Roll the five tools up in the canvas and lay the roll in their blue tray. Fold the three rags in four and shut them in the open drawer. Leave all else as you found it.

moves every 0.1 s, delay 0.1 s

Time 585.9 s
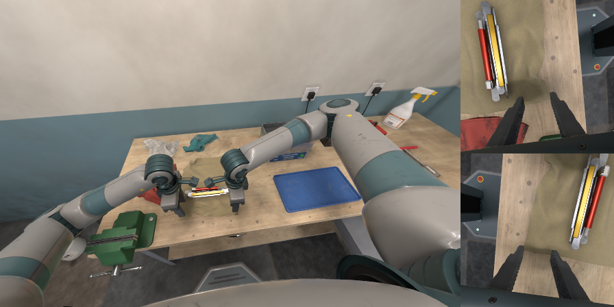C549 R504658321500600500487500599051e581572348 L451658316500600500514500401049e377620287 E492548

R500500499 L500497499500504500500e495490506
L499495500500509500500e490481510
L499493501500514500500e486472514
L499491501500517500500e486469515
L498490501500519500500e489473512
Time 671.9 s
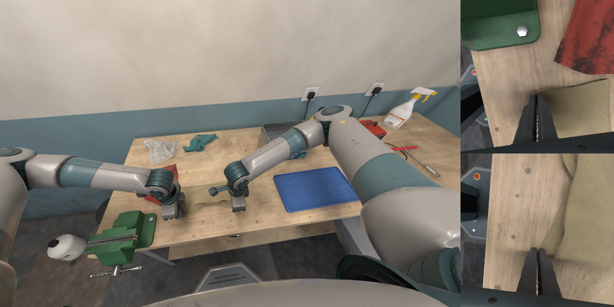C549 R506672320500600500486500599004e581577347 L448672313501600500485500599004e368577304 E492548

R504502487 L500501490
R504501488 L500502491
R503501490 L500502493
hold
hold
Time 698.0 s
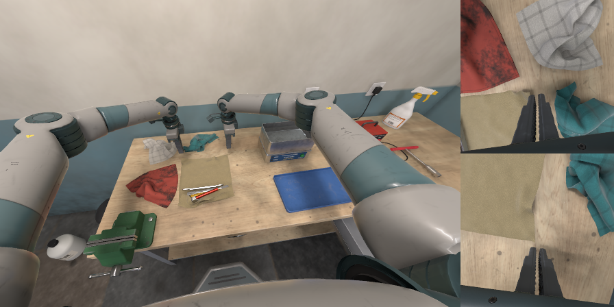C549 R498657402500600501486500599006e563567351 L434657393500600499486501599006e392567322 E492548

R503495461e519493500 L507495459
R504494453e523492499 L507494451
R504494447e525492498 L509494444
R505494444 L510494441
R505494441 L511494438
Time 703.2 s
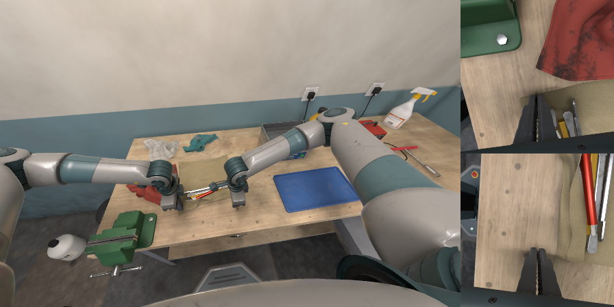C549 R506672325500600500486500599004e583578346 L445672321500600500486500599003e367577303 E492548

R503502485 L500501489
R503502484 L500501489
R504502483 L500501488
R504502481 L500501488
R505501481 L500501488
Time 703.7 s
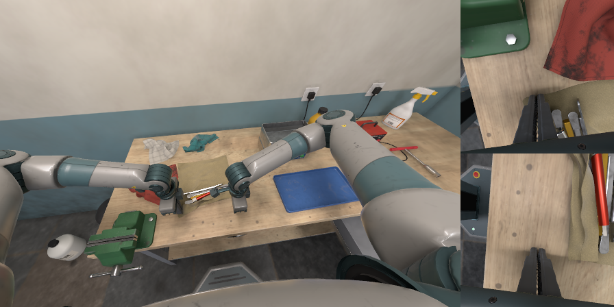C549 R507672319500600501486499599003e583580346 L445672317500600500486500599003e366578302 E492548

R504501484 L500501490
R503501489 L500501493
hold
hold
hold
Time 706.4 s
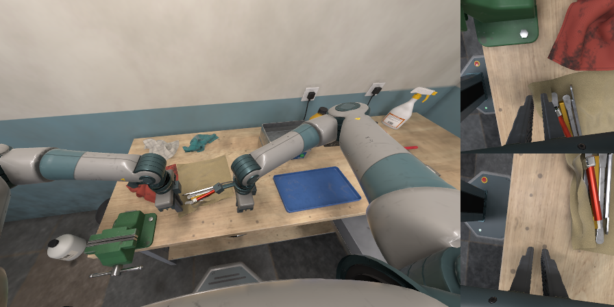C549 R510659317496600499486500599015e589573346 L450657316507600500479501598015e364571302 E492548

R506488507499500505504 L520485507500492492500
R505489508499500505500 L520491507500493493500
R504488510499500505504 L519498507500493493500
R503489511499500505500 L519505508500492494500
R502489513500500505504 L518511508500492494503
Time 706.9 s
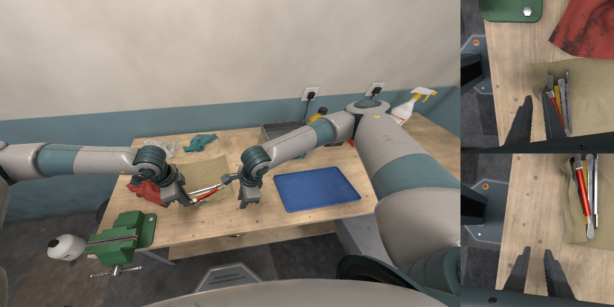C549 R512655320489599497485501599026e599570343 L458651320517598501469504595018e364571302 E492548

R502491511500500504500 L517516507500493495500
R501492509500500504500 L515519506500494496500
R500495505 L512521504
R500497502 L510523502
L507523500500500499500e508513503
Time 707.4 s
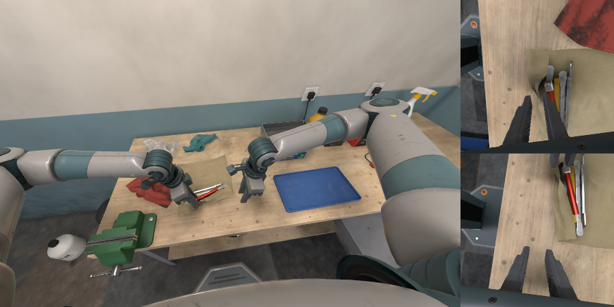C549 R512651325483599497485501599030e605567340 L464658323523597503460507591021e367578303 E492548

L505520499
L503513499
L502506499
hold
hold
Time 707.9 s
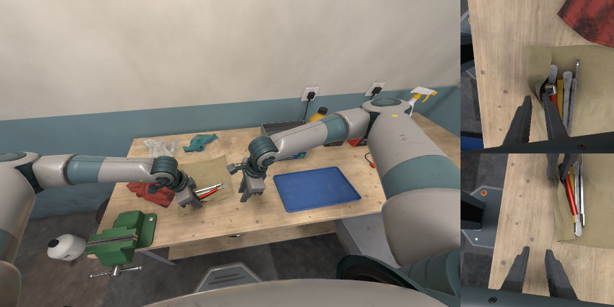C549 R512651325483599497485500599030e605567341 L466665323524597503460507591021e369582304 E492548

hold
hold
L500502499500500500479
hold
hold
hold
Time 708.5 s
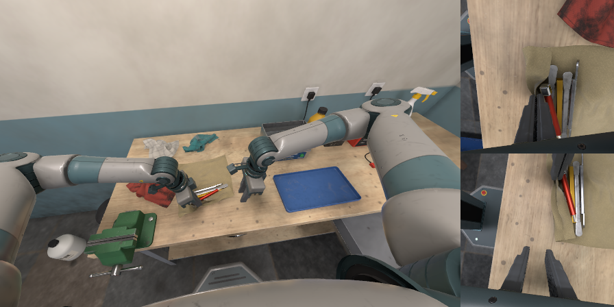C549 R512651325483599497485501599030e605567341 L466666323524597503460507591002e369582304 E492548

hold
hold
hold
hold
hold
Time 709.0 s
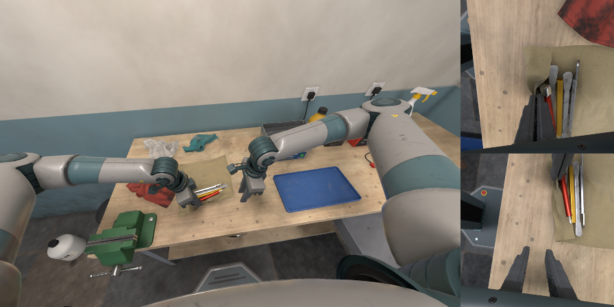C549 R512651325483599497485500599030e605567340 L466666323524597503460507591002e369582304 E492548

L501497497502500500500
L501494495503501501500
L502491492505501501500
L502489491506502501500
L503487489507502501500
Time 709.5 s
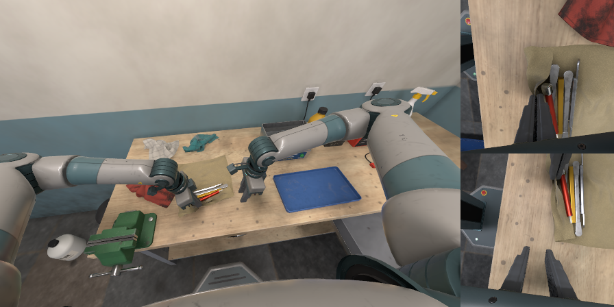C549 R512651325483599497485501599030e605567340 L467664322524597506461504592002e369582304 E492548

L502487489507502501500
L502488489507502502500
L502490489506502501500
L503493488505502501500
L503496487503503501500
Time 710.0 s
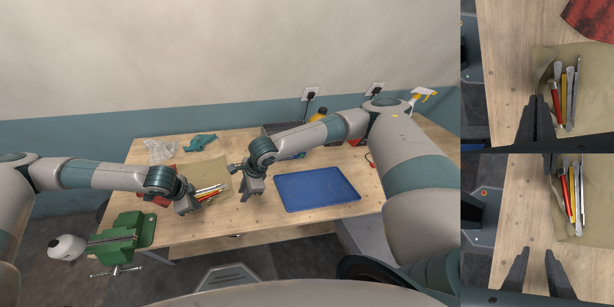C549 R512651325483599497485501599030e605567340 L467659318522596514463495593002e369582304 E492548

L504499486502503501500
L504501485501503501500
L504504484501503501500
L504505484501503500500e504506501
L504505485501503500500
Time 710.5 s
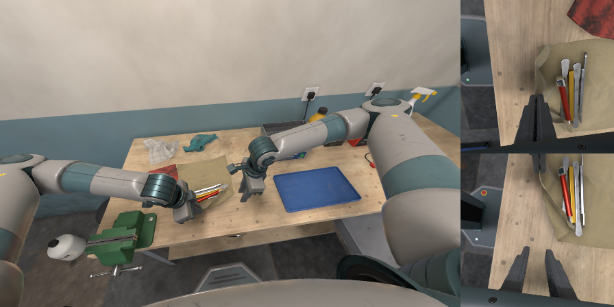C549 R512651325483599497485501599030e605567340 L469659313522596516467492594002e370584304 E492548

L504505486501503500500
L503504487
L503504489500502501500
hold
hold
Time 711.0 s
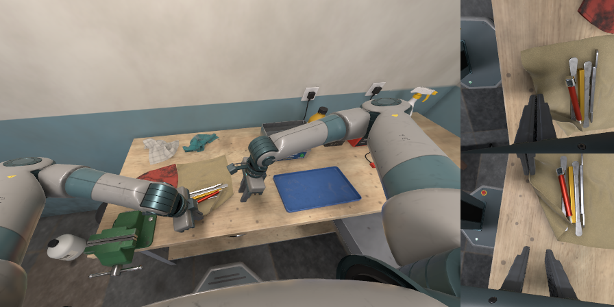C549 R512651325483599497485501599030e605567340 L470661308522596517470490595002e372587305 E492548

hold
hold
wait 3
R498500500500497500500
R496500501499493501503
R494500502499489501500e495495503
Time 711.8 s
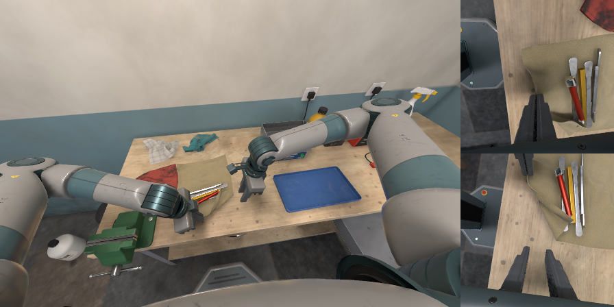C549 R512651325483599497484501599030e605567340 L471662307522596516471490595002e372588305 E492548

R494499502499486501500e495494503
R493499503499484501500e494494504
R492499503499483502500e493497503 L500499498
R492500504498481502500e492496504
R492500504498479502503
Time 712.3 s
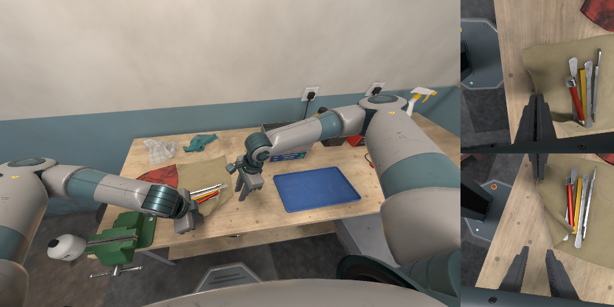C549 R509651327483598491463502593033e603565342 L471662307522596516471491595002e373588305 E492548

R491500505498478502500
R490500505499477502500
R490499505499477502500
R490499504498476502500
R490499504498476502500
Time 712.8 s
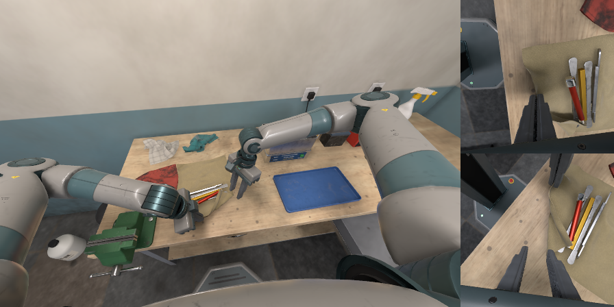C549 R505652329484597483436503576036e598564344 L471662307522596516471491595002e373588305 E492548

R489500504498476503503
R489500504498477503500
R489500504498478502500
R489500504499479502500
R489501503499480502500
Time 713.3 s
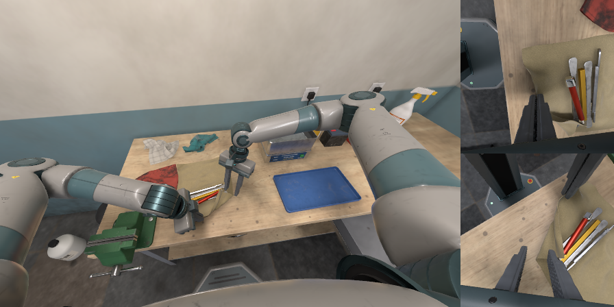C549 R501652331488596475414503550039e592565346 L471662307522596516471490595002e373588305 E492548

R489501503499482502500e479500506
R490501502499484501503e481502505
R489500502499486501500e480500505
R489500501499488501503
R490501500499491501500
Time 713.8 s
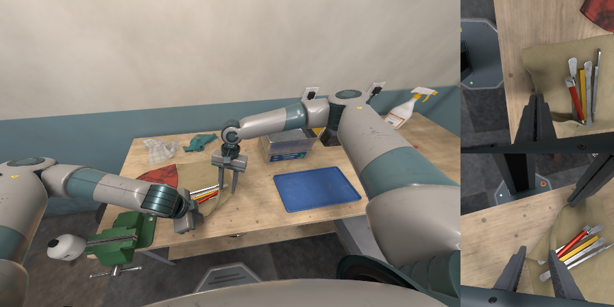C549 R496652333493595471404501528044e584565348 L471661307522596516471490595002e373588305 E492548

R490501500500494501500
R491502499500496501500
R490504497
R490508495
R489512493
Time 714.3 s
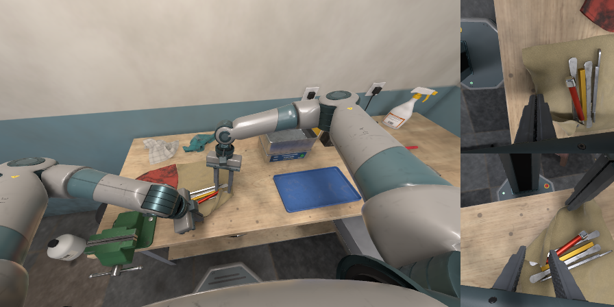C549 R492653333494595469402501520044e578566349 L471662307522596516471490595002e373588305 E492548

R489515492
R490518492
R492519492
R494520492
R496520492
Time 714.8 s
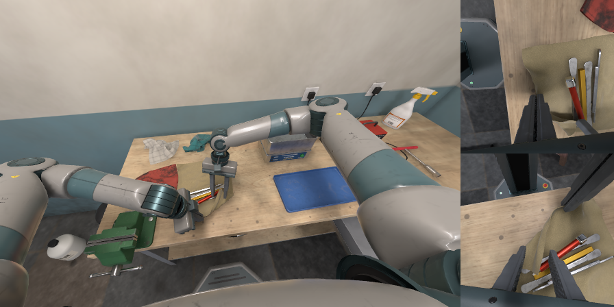C549 R488661330495595469402501520044e573571349 L471662307522596516471490595002e373588305 E492548

R498520491
R499519492
R500516493
R500511495e496506499
hold
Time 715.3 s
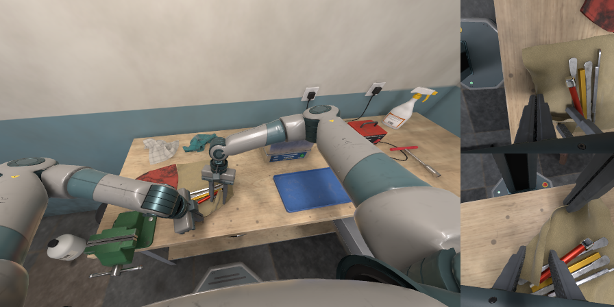C549 R487669327494595469402501520044e571577349 L471662307522596516471490595002e373588305 E492548

hold
hold
hold
R501499499500500500460
R501499499500500500460
R501499499500500500460
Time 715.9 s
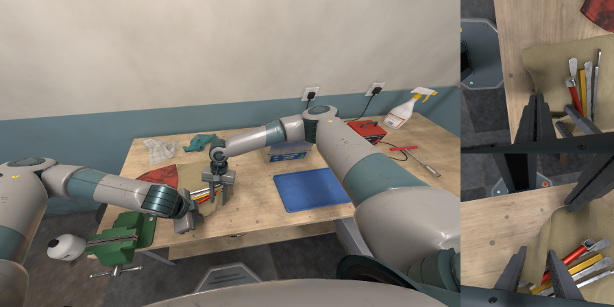C549 R487670327494595470402501520026e571578349 L471662307522596516471491595002e373588305 E492548

hold
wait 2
R502497498501504500500 L501500499500501499500
R504495496501508501500
R506493494501513501500 L501501498499501498500
R508492493500516502500 L501501498499501498500
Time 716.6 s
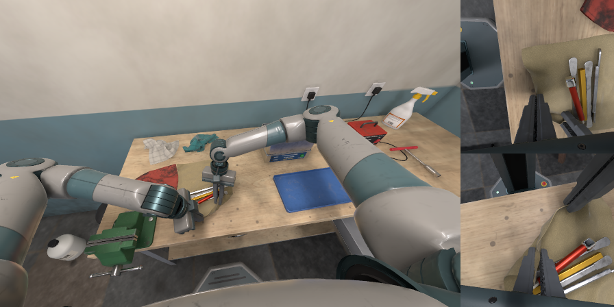C549 R487669327493595470403500523010e572577349 L471662307523596516471491595002e372588304 E492548

R509491492500518502500 L501502498498502498500
R509491492500519502500 L500502499498502497500
R509491491501519502500 L500503499498502497500
R509492491500520502500 L500503499498502497500
R509494491500519502500e525500494 L501503498498502497500
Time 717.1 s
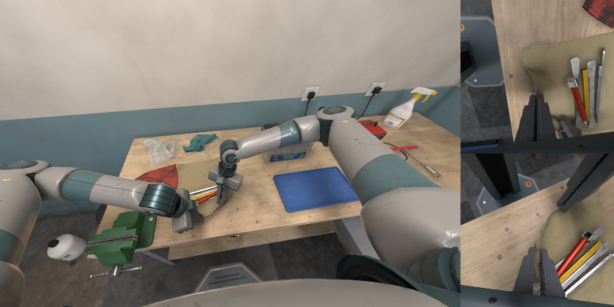C549 R490666324484595474412497547010e582577347 L471663307526596513473494596002e369587302 E492548

R508496491500519502500e522501494 L501503499498502497500
R508498492500519502500 L500503499498502497500
R508500492500519502500 L500504499499502497500
R508502491499520503500 L500505498499502497500
R508504491499521503500 L501506498499502497500
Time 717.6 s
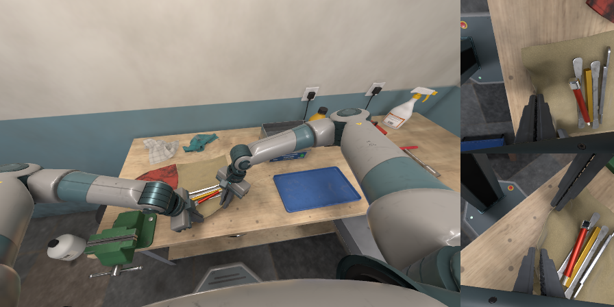C549 R493664321474595480428495569010e592578344 L471665307531595510476498597002e367587299 E492548

R508505491499521502500 L501506499498502497500
R508506492500521502500 L500506499498502497500
R507506492500519502500 L500506499498502497500
R506506492500517502500 L500505498
R505505493500514502500 L500504498499501498500
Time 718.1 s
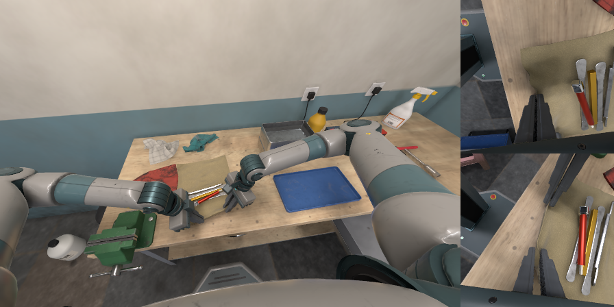C549 R496666318467594488450494586010e600585339 L471667307535594507478501598002e364588297 E492548

R505504494500512501500 L500503498
L500502499499501499500
hold
R501499499500501500500
hold
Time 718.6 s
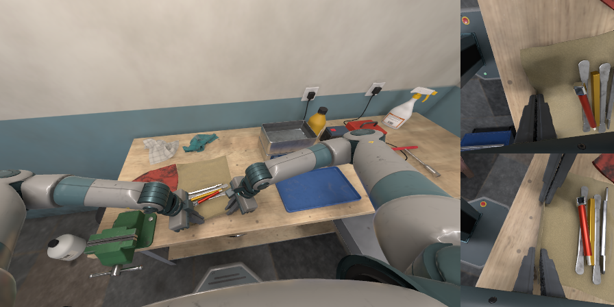C549 R498668316463593494466493594010e604590336 L471669306537593505479503598002e363588296 E492548

hold
R501500498500500500510 L500499497500500500510
R501500497 L500499496500500500516
R501501496 L501500495
R501501496500500500510 L501500494500500500509
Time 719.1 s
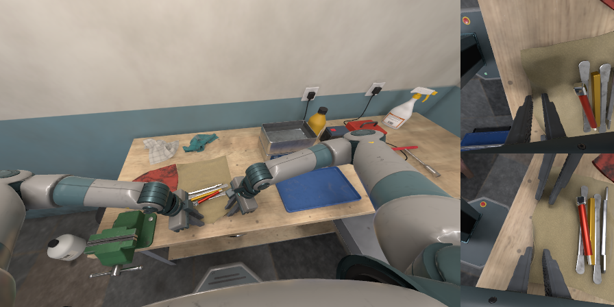C549 R498668316463593494467493594020e604590335 L471669306537593504479503598018e363588295 E492548

R502501495 L502500493
R502500495500500500506 L501500493500500500505
R502500494 L501500493e501499501
R502500493 L501499493
R503500490499501500500 L501499493499500500500
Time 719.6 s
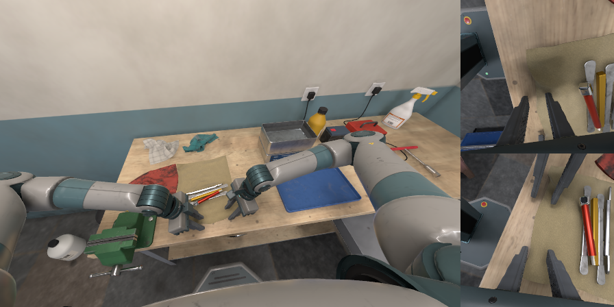C549 R499669315463593494467493594036e605591335 L471669304537593504480504598032e363589295 E492548

R504500487498501499500 L500499492498500500500
R506500484497502499500 L499499491496501499500
R506500482496502499500 L498499491495501499500
R507501482495502499500 L498499492495501499500
R506500483495502499500 L497498492495501499500
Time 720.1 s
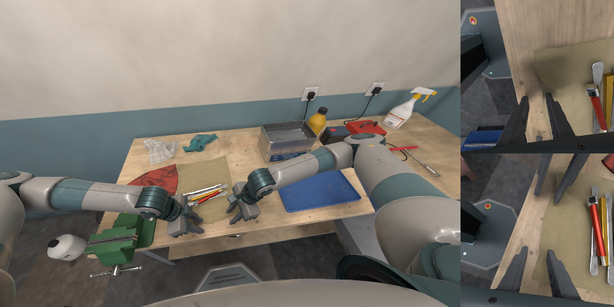C549 R500670310464593492468496595036e606592334 L471669301538593501480507598032e363589295 E492548

R506500488495503499500 L497498493496501499500
R506498492496503499500 L495498495496501500500
R506495497497503499500 L494495498
R507489501498502498500 L492490501498501501500
R508482505498502496500e500480508 L490482504498501502500
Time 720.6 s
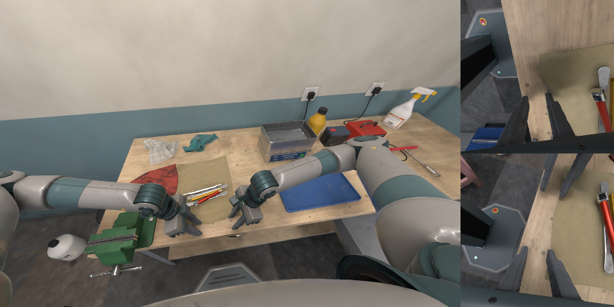C549 R503670305465593487472502596036e608593332 L469669299539592495481513597032e361586294 E492548

R509476508498502495500e498474511 L488477506499502502500
R509472509498502494500 L487472507499502503500
R509469510499502493500 L486471508499502503500e494471503
R509469509499501493500 L487469509499502503500e494469503
R509470509499501493500 L487471508499502503500e495471502
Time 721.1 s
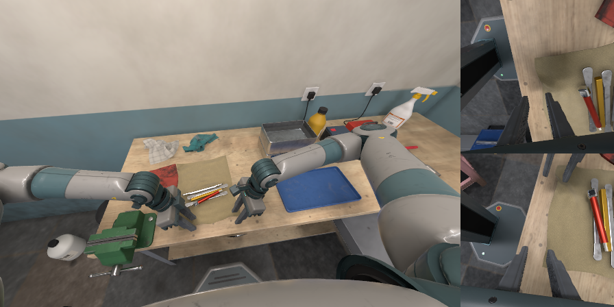C549 R506660308471595486475507597036e608583336 L464659302536593492483514598032e359577294 E492548

R507475508499501494500 L490475507e496476501
R506479506 L492481505499501502500e496483500
R504487503500501497500 L496488503499501501500
L498494501
hold
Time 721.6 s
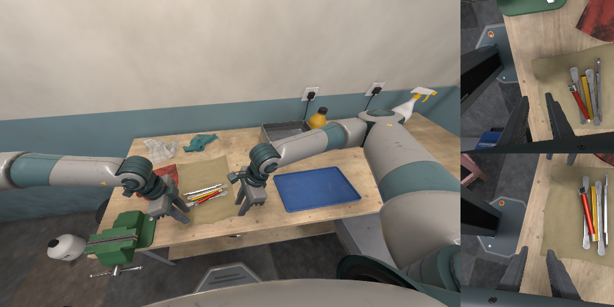C549 R509650312478596485477509597036e606574339 L460650305533594491484515598032e357568295 E492548

R500499499500500500500 L500499499
hold
hold
R503499502501500499503 L495501505501499502496
R506498504501499499506 L489502512501499504491
R510497508501499498500 L483503520501498507500
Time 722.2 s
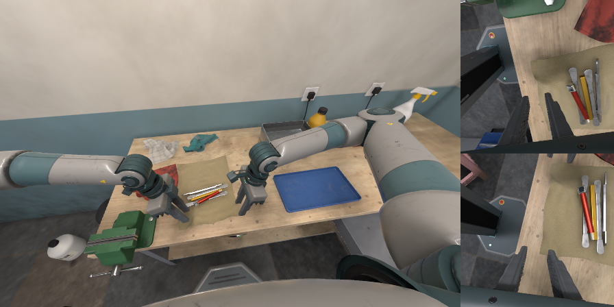C549 R510650312479597486478509597042e606574339 L459650306532594491484515598023e357568295 E492548

R512497509501499497504 L480504525501498508496
R513496511502499497500 L478505528502497509500
R514496512503499496503 L476506530502497510495e505491508
R514495512503498496500 L476507530502497510500e507490510
R514495513503498495506 L477507530502497510496e510492512
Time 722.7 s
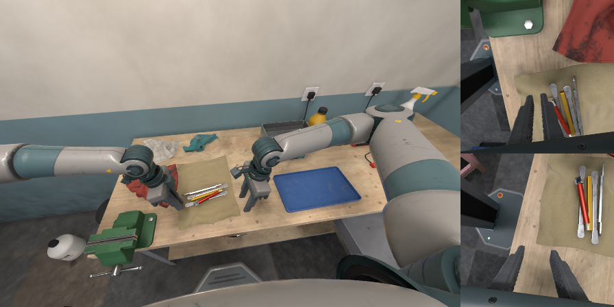C549 R514649316482598488477508597049e608570338 L451652315522597493480512597014e357565296 E492548

R513495514503498494500 L480509529502497510500
R512495516504498493507 L483511529503496510500
R511494519506497492500 L485515530503496510500
R511493521507496491508 L486519529503495510497
R509492519507496491500 L489522525503496508500
